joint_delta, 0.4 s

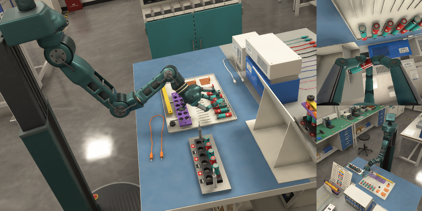R joints 11 22 100 -25 -90 -46, 639 -139 111, 85 -7 -53, 42 70 57, 18, tips 0 -18 152, 13 7 151, -17 10 152. Torso joints 658. Base. Camera 202 -1139 880, 15 81 -57, 94 -29 -18

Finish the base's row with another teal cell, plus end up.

R518454533536584748485t499510496i498499499m509490495
